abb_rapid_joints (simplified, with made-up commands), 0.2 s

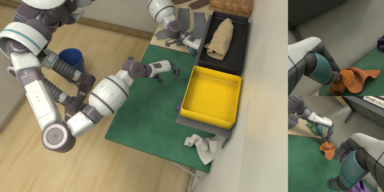R joints 107 45 -70 116 46 -51 40, 778 1 906, 30 24 -92, 73 56 38, 60, tips 21 18 153, 30 99 155, 6 98 155. L joints 124 55 -102 99 -6 -23 97, 940 204 872, 61 -24 -75, -70 27 -66, 0, tips 19 -46 154, 26 -63 155, 6 -58 153. Torso joints 285. Base. Camera 931 -805 1918, -19 53 -83, 95 32 -1
T_ROB_R: MoveAbsJ [106.7,44.6,-69.8,116.3,46.1,-51.4,40.0], v10, fine, tool0;
T_ROB_R: g_MoveTo 60.3;
T_ROB_R: Set_thumb [21.3,17.7,153.4];
T_ROB_R: Set_index [30.0,98.5,154.6];
T_ROB_R: Set_middle [5.9,98.3,154.6];
T_ROB_L: MoveAbsJ [123.6,55.0,-102.3,99.0,-5.7,-22.8,97.3], v10, fine, tool0;
T_ROB_L: g_MoveTo 0.0;
T_ROB_L: Set_thumb [18.6,-46.0,154.1];
T_ROB_L: Set_index [26.2,-63.0,154.6];
T_ROB_L: Set_middle [5.9,-57.7,152.9];
Set_torso [284.7];
Set_base [0.0,0.0,0.0];

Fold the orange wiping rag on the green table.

T_ROB_R: MoveAbsJ [106.7,44.6,-69.8,116.3,46.1,-51.5,40.0], v10, fine, tool0;
T_ROB_R: g_MoveTo 60.1;
T_ROB_R: Set_thumb [21.5,17.5,153.4];
T_ROB_R: Set_index [30.1,98.7,154.6];
T_ROB_R: Set_middle [5.8,97.9,154.6];
T_ROB_L: MoveAbsJ [127.2,55.8,-105.0,101.1,-0.8,-24.5,95.0], v100, fine, tool0;
T_ROB_L: Set_thumb [24.6,-76.6,142.4];
T_ROB_L: Set_index [28.9,-43.0,146.3];
T_ROB_L: Set_middle [6.6,-52.0,149.7];
Set_base [0.2,0.1,0.0];
